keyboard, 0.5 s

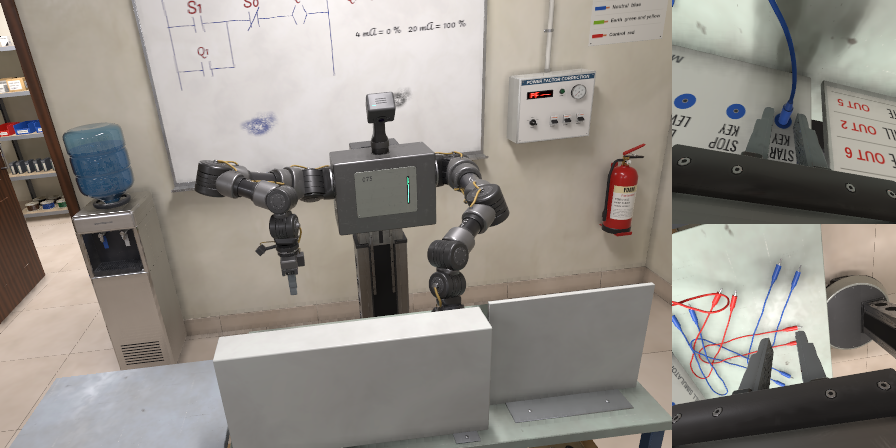R -200 752 1309, 1 100 0, -8 1 100, 28. L 240 848 1013, 4 87 -50, 100 0 7, 24. Base. Camera 960, -4 39 92, 100 9 0

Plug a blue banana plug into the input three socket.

R> d124 f40 s24 e5 l9 L> d46 r51 w88 i4 e18 l1
